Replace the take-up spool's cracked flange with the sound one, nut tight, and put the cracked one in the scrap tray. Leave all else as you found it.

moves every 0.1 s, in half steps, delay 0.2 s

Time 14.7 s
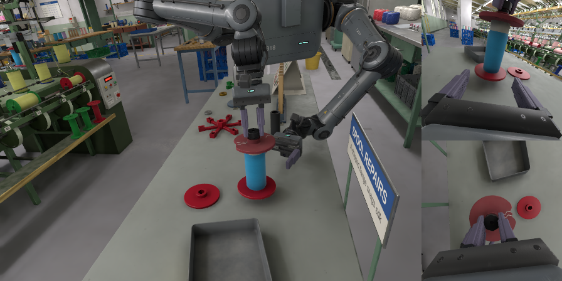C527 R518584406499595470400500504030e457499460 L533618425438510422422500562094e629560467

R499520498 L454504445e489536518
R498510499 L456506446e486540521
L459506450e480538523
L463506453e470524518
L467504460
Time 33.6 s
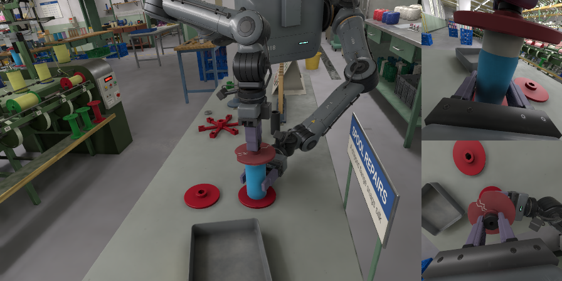C527 R518591407500600500531500595030e467497454 L514621403438510422422500563061e619572474

R500500500498398501500
R499500498500398500500
R499500498500396500500e502502499
R498500499500398500500
R498500499498398501500e498502501
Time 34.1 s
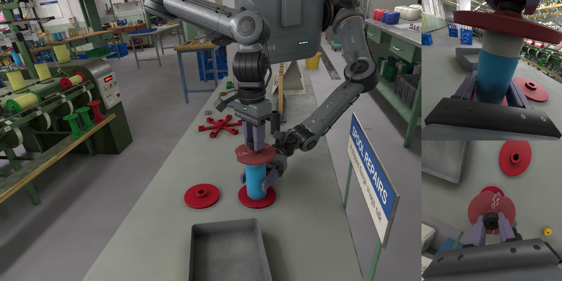C527 R518591407500600500439500579030e468495454 L514621403438510422422500562061e619572474

R499500498498398501500
R499500498500398500500
R499500498500396500500e498506499
R499500498498396501500
R499500498498398501500
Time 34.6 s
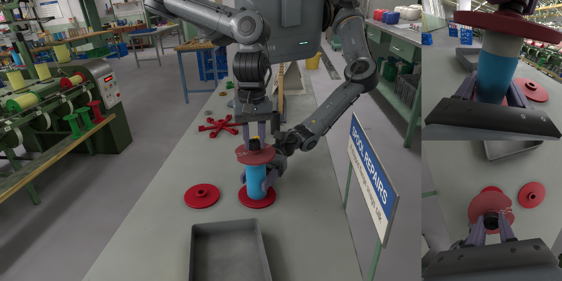C527 R518591407500600500400500494030e468495454 L514621403438510422422500562061e619572474

R499500498500398500500e499502498
R499500498500398500500
R499500498500398500500
R500500500500396500500e498508499
R500500500498396501500
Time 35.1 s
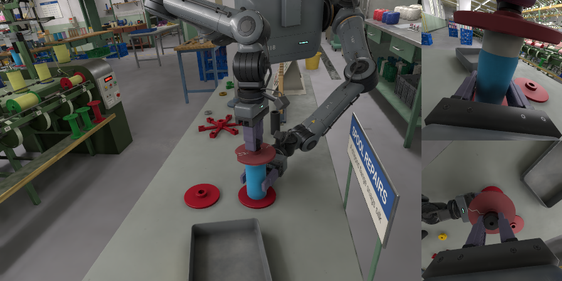C527 R518591407500600500450500413030e467496454 L514621403438510422422500562061e619572474

R500500500500398500500
R499500498500398500500e502498499
R500500500500404500517
R500500500500434500500
R500500500500466500500
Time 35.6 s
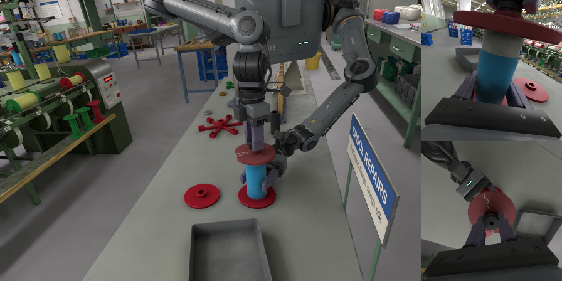C527 R518591407500600500544500410030e467496454 L514621403438510422422500562061e619572474

R500500500500486500500
hold
hold
hold
hold
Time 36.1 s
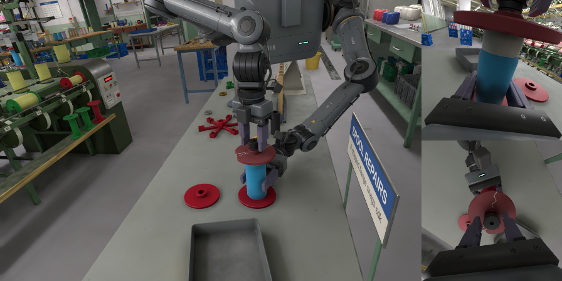C527 R518591407500600500572500430047e468495454 L514621403438510422422500563061e619572474

R500500500500544500500
R500500500500588500500
R500500500500602500500
R500500500500604500500
R500500500500604500500
R500500500500604500500e498508499
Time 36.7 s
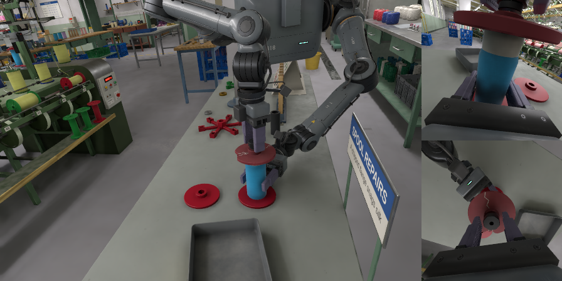C527 R518591407500600500527500404047e466498454 L514621403438510422422500563061e619572474

R502500499500602500500
R500500500500602500500
R500500500501604502500e502498499
R500500500501604502500
R500500500500602500500e498506499
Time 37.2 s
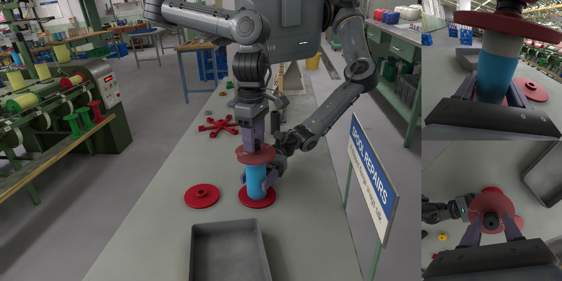C527 R518591407500600500434500425047e465502453 L514621403438510422422500563061e619572474

R500502500500602500500e498500501
R500500500500604500500e502494501
R500500500500604500500
R500500500500602500500e498502501
R500500500500602500500e502492501
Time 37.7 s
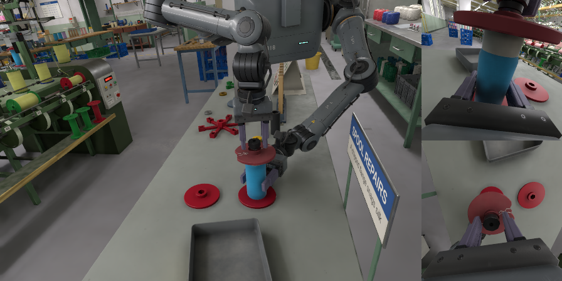C527 R518591406500600500401500514047e465501453 L514621403438510422422500562061e619572474

R500500500500602500500
R500500500500604500500
R500500500500604500500e502496499
R500500500500604500500
R500498500500604500500e502500499
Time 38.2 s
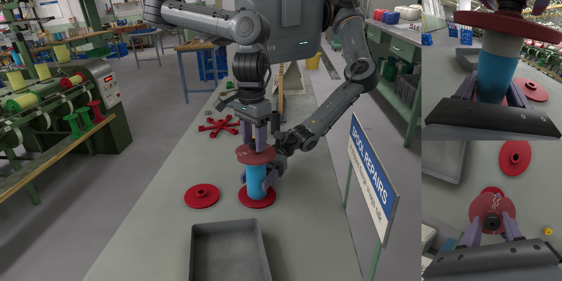C527 R518591407500600500457500590047e464503453 L514621403438510422422500563061e619572474

R500502500500604500500e506498498
R502498499500602500500e504492501
R500500500502602499500
R500500500500604500500e498506499
R498500501500604500500e501494502
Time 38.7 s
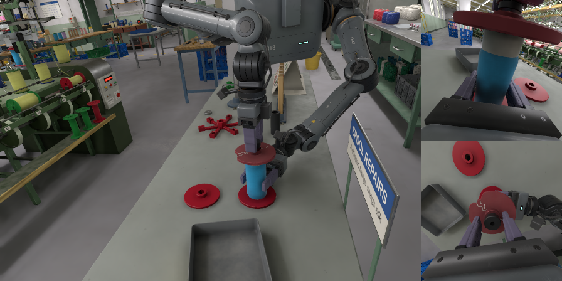C527 R518591406500600500551500586047e465501453 L515621403438510422422500563061e619572474

R500500500500602500500
R500500500500598500460e498508499
R500500500500568500460
R500500500500534500460
R500500500500512500500
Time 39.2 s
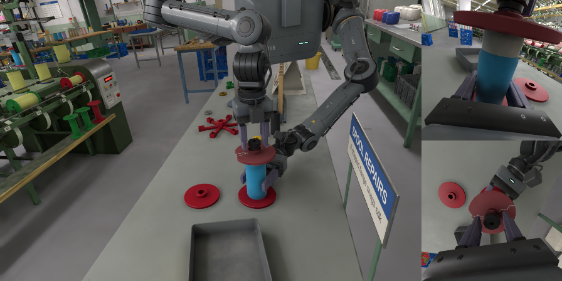C527 R518591406500600500600500506047e465502453 L515621403438510422422500563061e619572474

R500500500500504500460
R500500500500500500500
hold
hold
hold
R500500500500456500500
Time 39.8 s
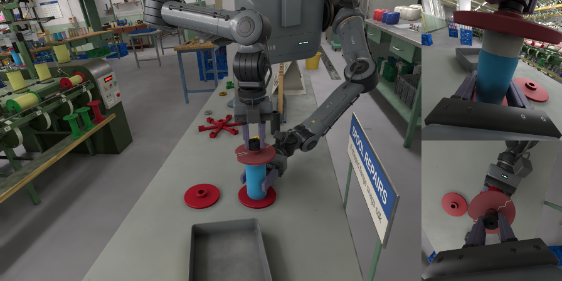C527 R518591406500600500600500490030e465503453 L514621403438510422422500562061e619572474

R500500500500412500500e503486503
R498500501500398500500
R498500501500396500500
R498500501500396500500e507482502
R498500501500396500500
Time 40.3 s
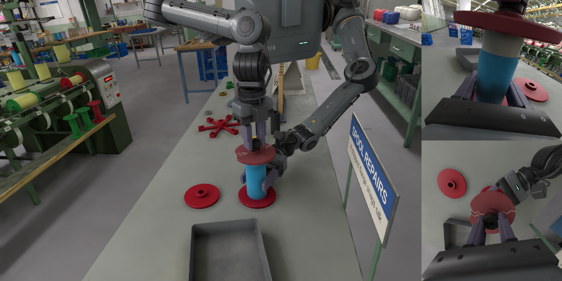C527 R518591406500600500587500550030e465501453 L514621403438510422422500562061e619572474

R498500501500396500500
R498500501500398500500e509482503
R498500501500398500500
R498500501500396500500e504498499
R498500499501396502500
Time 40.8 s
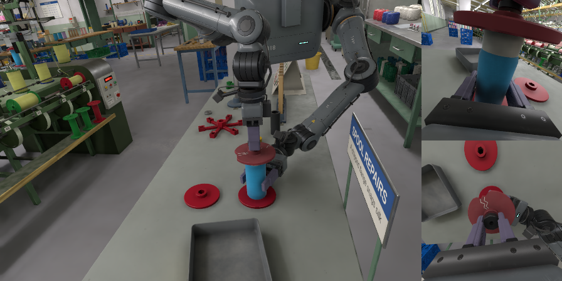C527 R518591407501600500506500600030e467496454 L514621403438511422422500562061e619572474

R498500499500398500500
R498500499500398500500e498506499
R498500499498396501500
R498500499498396501500
R499500498498396501500e502500499
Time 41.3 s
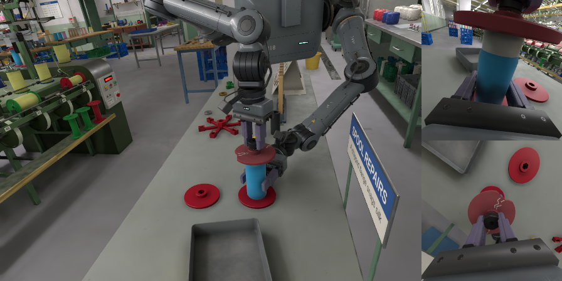C527 R518591407500600501420500560030e467496454 L514621403438511422422500562061e619572474

R499500498498396501500
R499500498498396501500e500502500
R499500498498396501500
R499500496500398500500
R499500496500398500500e498504499
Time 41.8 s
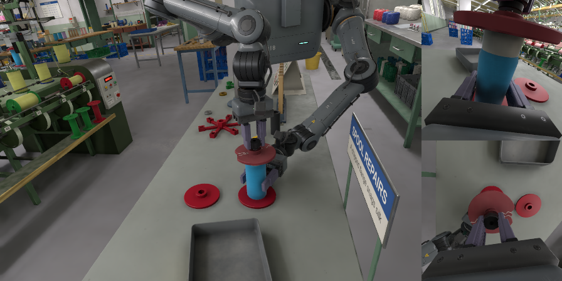C527 R518591407500600500406500466030e468495454 L514621403438510422422500562061e619572474

R501500498498396501500
R499500498498396501500
R501500498500396500500e498504499
R501500498500396500500
R502500499500398500500
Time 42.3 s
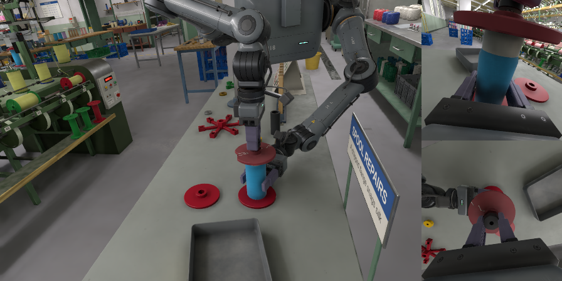C527 R518591407500600500477500403030e468494454 L514621403438510422422500562061e619572474

R500500500499396498500e496504501
R500500500499402498517
R500500500500434500500
R502500499500466500500
R500500500500486500500
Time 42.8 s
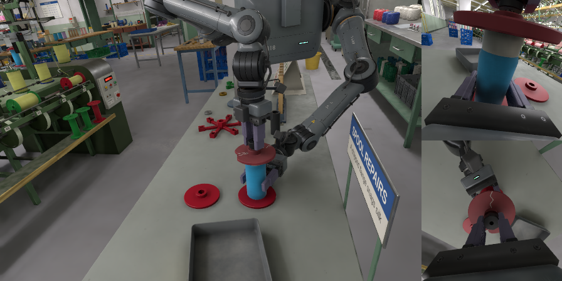C527 R518591407500600500564500423030e467495454 L514621403438510422422500562061e619572474

hold
hold
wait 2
R500500500500544500500
R500500500500588500500
R500502500500602500500
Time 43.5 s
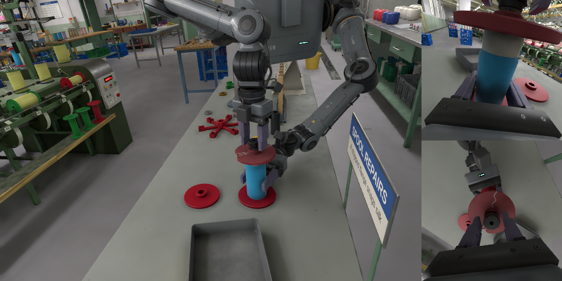C527 R518591406500600500572500430047e468494454 L514621403438510422422500563061e619572474

R500502500500602500500
R500500500498602501500
R500500500498602501500e496510499
R500500500500602500500
R500500500500602500500
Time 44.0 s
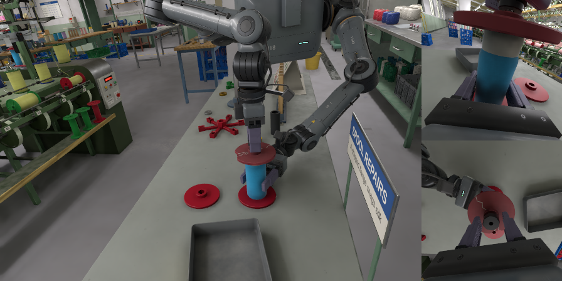C527 R518591406500600500488500401047e466500453 L514621403438510422422500563061e619572474

R500500500500602500500e498500501
R501500502500602500500e502492501
R500500500500602500500
R500500500500602500500e500500500
R500500500500604500500e502492501
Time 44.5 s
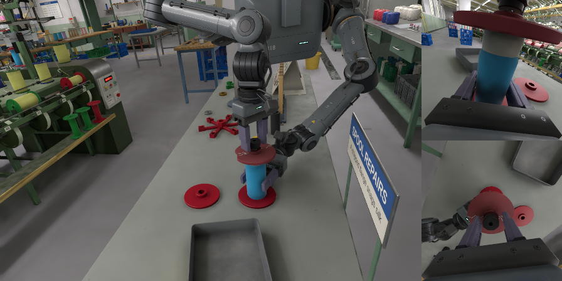C527 R518591407500600500411500454047e465501453 L514621403438510422422500563061e619572474

R500500500500602500500
R500500500500602500500e498506499
R500500500500604500500e502492501
R500500500500602500500
R500500500500602500500
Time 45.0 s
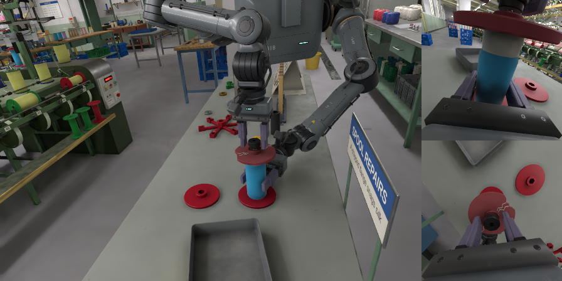C527 R518591406500600500413500548047e465501453 L515621403438510422422500563061e619572474

R500500500500602500500e504498499
R500502500500602500500e504490501
R500500500500602500500
R501500502500602500500e500502500
R500500500500602500500e502494501
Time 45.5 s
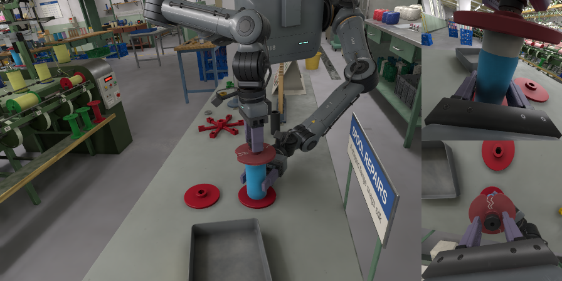C527 R518591406500600500491500600047e465501453 L514621403438510422422500563061e619572474

R500500500500602500500
R500500500500602500500e498506499
R500500500502604499500e501492502
R500500500500604500500
R500500500500596500460
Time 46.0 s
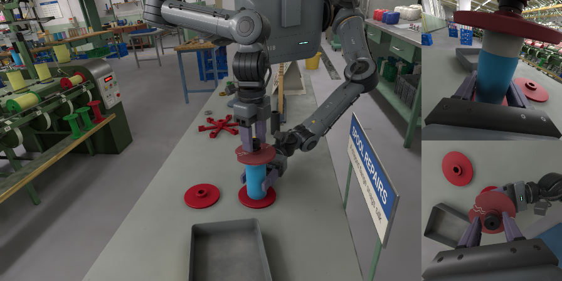C527 R518591407500600500578500563047e465502453 L514621403438510422422500563061e619572474

R500500500500566500460e498508499
R500500500500534500460
R500500500500512500500
R500500500500502500463
hold
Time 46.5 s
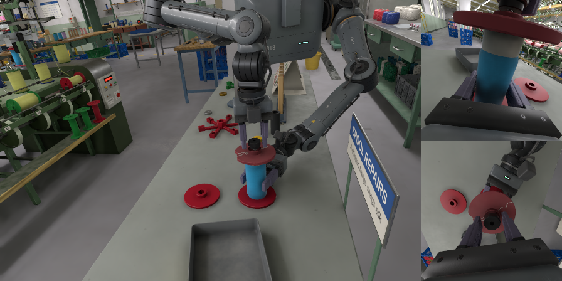C527 R518591407500600500600500496037e465503453 L515621403438510422422500563061e619572474

hold
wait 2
R498500501500456500500
R498500501500412500500e505486503
R498500501500398500500
R498500501500396500500
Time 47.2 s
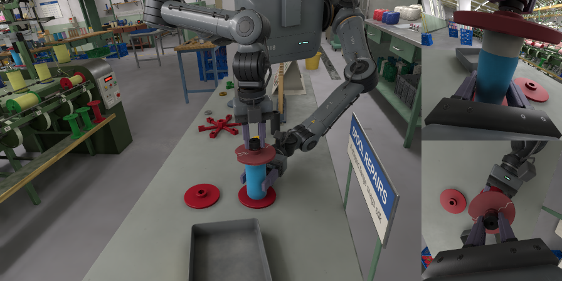C527 R518591407500600500600500509030e465502453 L514621403438510422422500562061e619572474

R498500501500396500500e509482501
R498500501500396500500
R498500501500396500500
R498500501501396502500e511478503
R498500501501396502500
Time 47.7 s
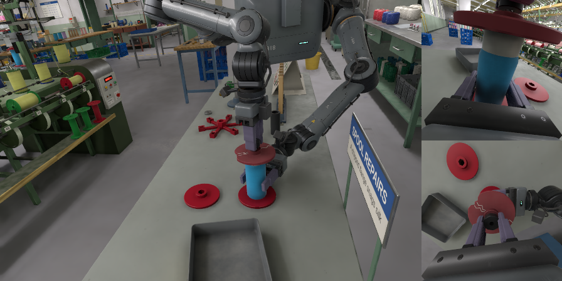C527 R518591407501600500548499588030e466498454 L514621403438511422422500563061e619572474

R498500501500396500500e502500499
R498500499500398500500
R498500499500396500500
R498500499498396501500e500500500
R498500501498396501500
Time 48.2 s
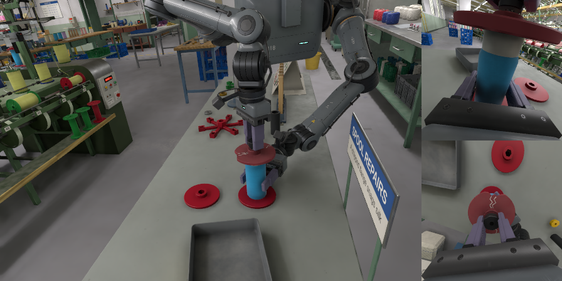C527 R518591407500600501453500588030e468495454 L514621403438511422422500562061e619572474

R498500499498396501500e499504498
R499500498500396500500
R498500499500396500500
R499500498498396501500e498506499
R499500498498396501500
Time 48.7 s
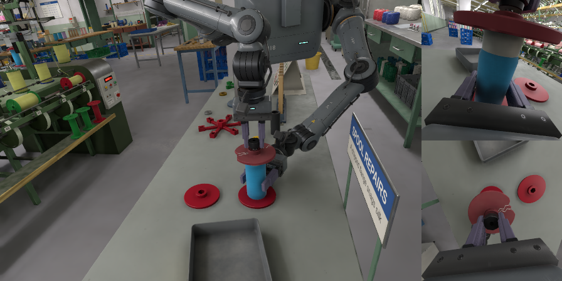C527 R518591407500600501400500508030e468495454 L514621403438511422422500562061e619572474

R499500498498398501500
R499500498500396500500e498504501
R499500498500396500500
R499498498498396501500
R500498500498396501500e498500501
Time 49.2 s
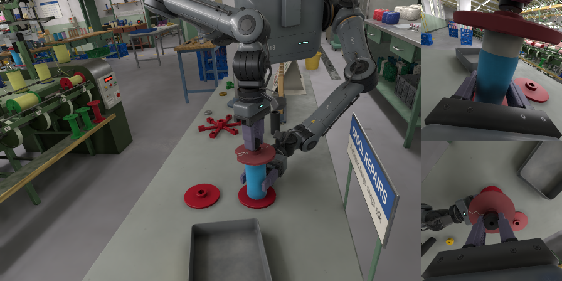C527 R518591407500600500439500421030e467495454 L514621403438510422422500562061e619572474

R500496500500396500500
R499494498500402500500
R500496500500432500500
R500498500500466500500e498502501
R500498500500488500500
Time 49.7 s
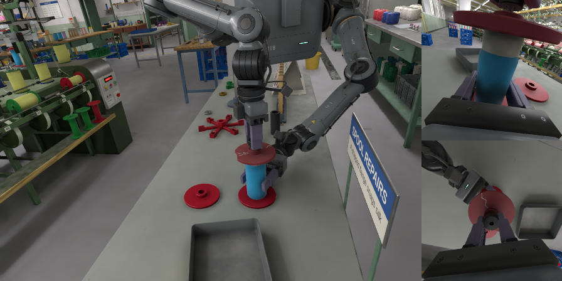C527 R518590407500600500531500405030e468494455 L514621403438510422422500563061e619572474

R500500500
hold
hold
R500492500
R499482502
R492470509500502500500
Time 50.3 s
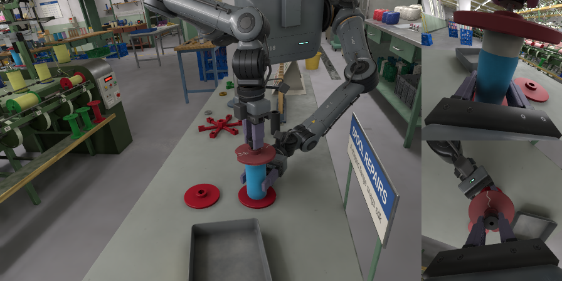C527 R518590407500600500545500411030e467494455 L514621403438510422422500563061e619572474

R481466519500504500500
R458478540500510500500
R440502558500516500500
R434534564502518499500
R438560559502520499500
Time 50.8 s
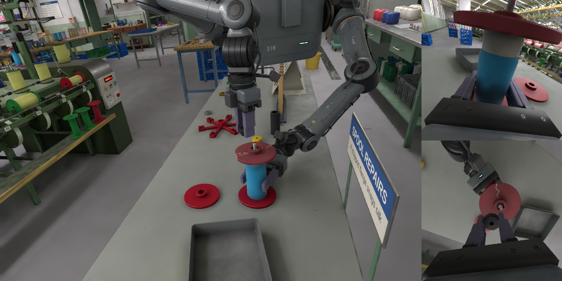C527 R511583413500600499540499408030e461492460 L515621403438510422422500563061e619572474

R448578549501520502500
R457590543501520502500
R464596538500520500500e458574519
R465596536500518500500e460580521
R466592531500516500500e472570519
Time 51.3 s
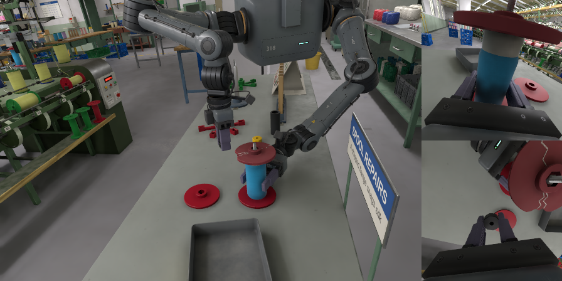C527 R496603427500600500522500402030e445504470 L515621403438510422422500562061e619572474

R472582525500514500500e480558517
R481570518500510500500e488546510
R488558510498506501500e495536504
R495548504e498532499
R498538501
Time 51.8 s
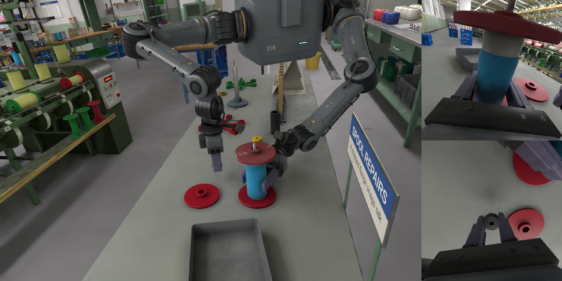C527 R489626434500600501509501400030e438522474 L515621403438510422422500563061e619572474

R500528500
R500520500
hold
R500502500
hold
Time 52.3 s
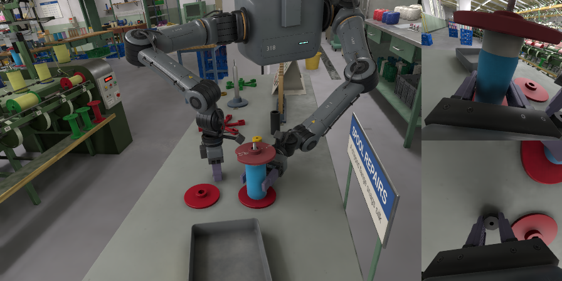C527 R489634435500600500509500400030e438527473 L515621403438510422422500562061e619572474

hold
R500500500500502500527
hold
hold
hold
hold
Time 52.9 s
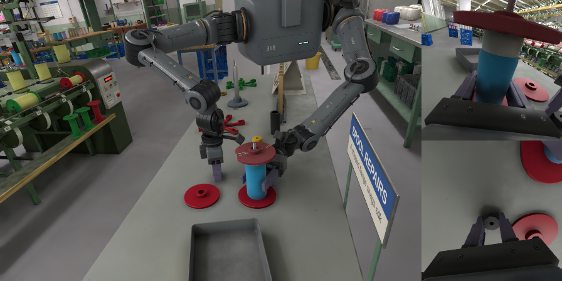C527 R489634435500600500508500400040e438528473 L515621403438510422422500562061e619572474

hold
R500496500
R500486500
R502468499499502498500
R503450497499504498500
R508444491497514497500
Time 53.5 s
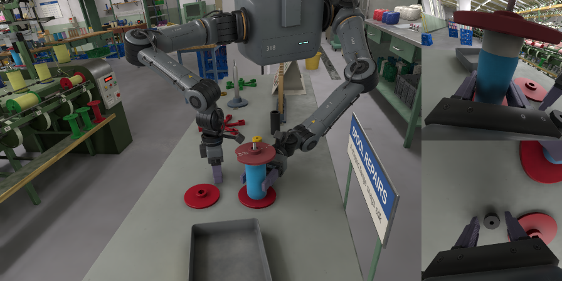C527 R489633435500600500508500400057e438527473 L515621403438510422422500563061e619572474

R516446485496528493500
R521446481493540492500
R524442476491548490500
R529434472490552486500
R529430472490556486500e495480510
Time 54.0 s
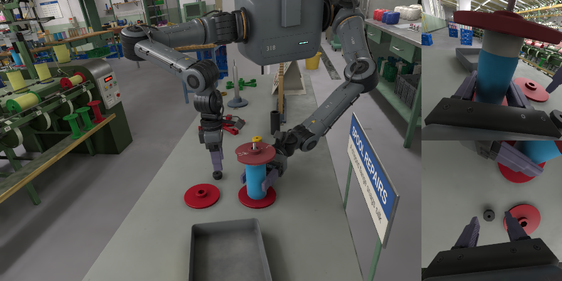C527 R492619432504600495488496401057e435524477 L515621403438510422422500562061e619572474

R530428470490558486500
R530428468490558486500
R532432467490558486500
R535438464488560487500
R540448459488558487500
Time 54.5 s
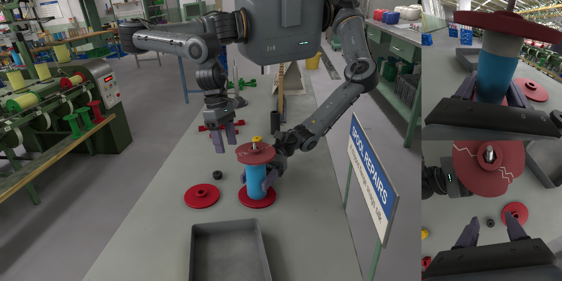C527 R500599424511598481438491422057e434519479 L515621403438510422422500563061e619572474

R545462455490554486500
R545472455490550488500e538474455
R540480459493544490500e539476457
R533486465493536492500e537478464
R527490473494528494500e532472474
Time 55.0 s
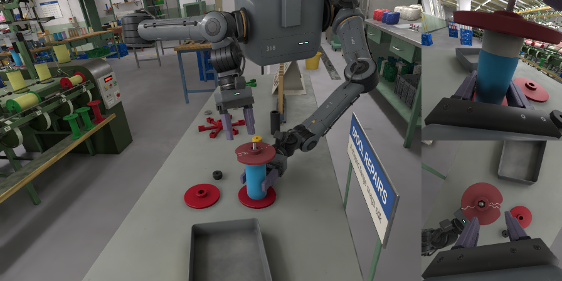C527 R511586413508594466406495465057e442514470 L514621403438510422422500563061e619572474

R519492481494520495500e524476482
R511496488497512497500
R505500494499506498500
hold
R502500499500502500500
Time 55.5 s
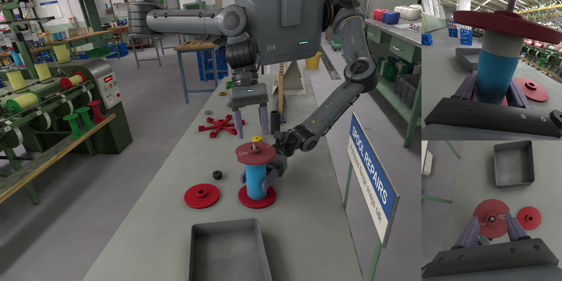C527 R518583406504591460401500489057e449508463 L514621403438510422422500563061e619572474

hold
hold
hold
R498508501
R498520501500502500500
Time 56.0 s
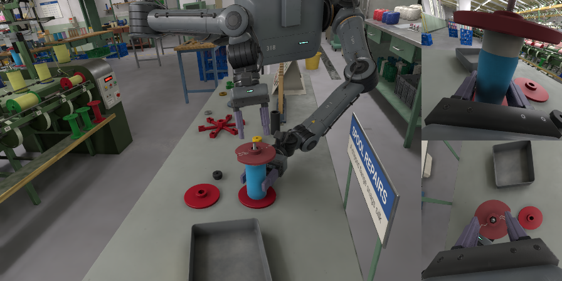C527 R518583405504591459400500491057e450508462 L514621403438510422422500563061e619572474

R498534501500504500500
R500544500
R500538500
R500524500
R498512501
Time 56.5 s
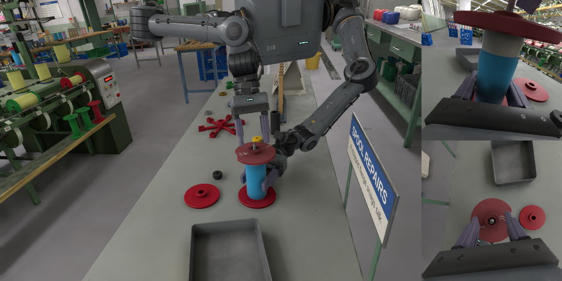C527 R518590405503591460400500492057e450511461 L514621403438510422422500563061e619572474

hold
R500500500
R500500500500502500460
R500500500500502500460
R500500500500500500460
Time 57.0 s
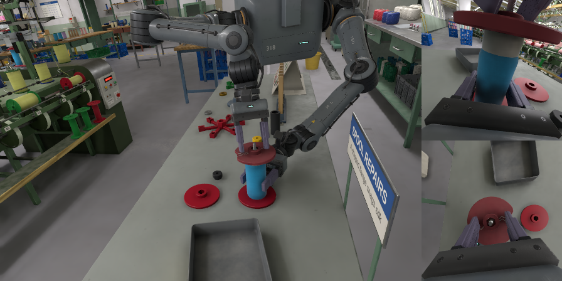C527 R518594405503591459400500492057e450512461 L514621403438510422422500563061e619572474

hold
R500500500500500500460
R498500501500500500467
hold
hold
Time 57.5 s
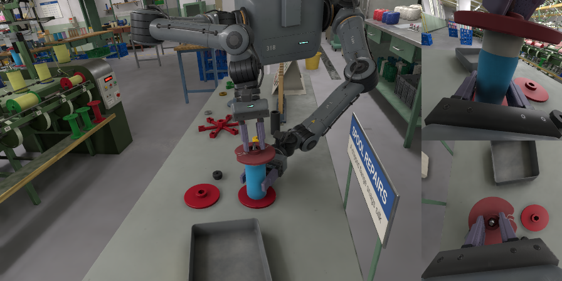C527 R518594405503591459400500493033e451512461 L514621403438510422422500563061e619572474

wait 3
R498492501
R498480501
R499462498
R496446495
R491436478500502500500e502466508
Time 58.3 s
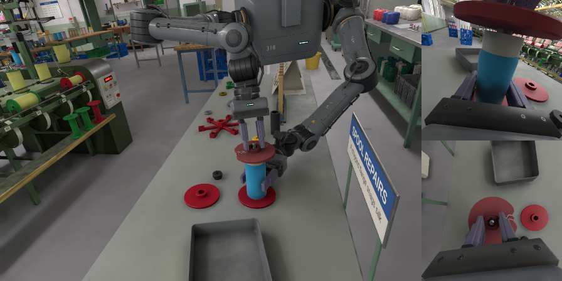C527 R518592406503591459400501493032e450512461 L514621403438510422422500563061e619572474

R480440456500504500500e507456508
R469474432500506500500e512474498
R462516416498506501500e513504488
R459546412498506501500e513528479
R460560416500508500500
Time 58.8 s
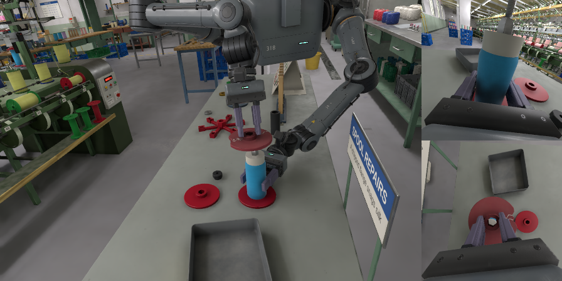C527 R513579396502591460400500496032e451504463 L514621403438510422422500562061e619572474

R460566418500508500500
R461566420498506501500
R461568422498506501500
R461568422498506501500
R464564423498506501500
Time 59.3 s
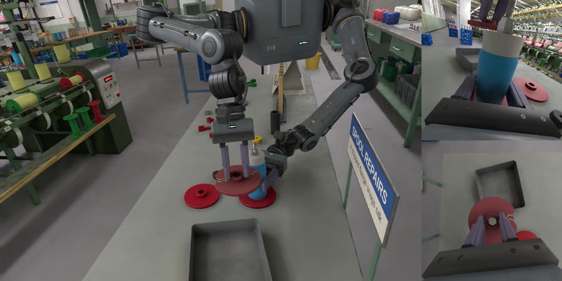C527 R502594373499592460400500502032e457512456 L515621403438510422422500562061e619572474

R468560428498506501500
R474550443498506501500
R478540456
R485526471500502500500
R491516484
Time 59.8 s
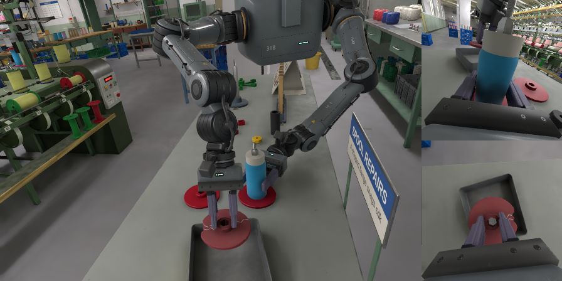C527 R493610353497591459400500508032e469522447 L515621403438510422422500563061e619572474

R498506492
R499504496
hold
hold
hold
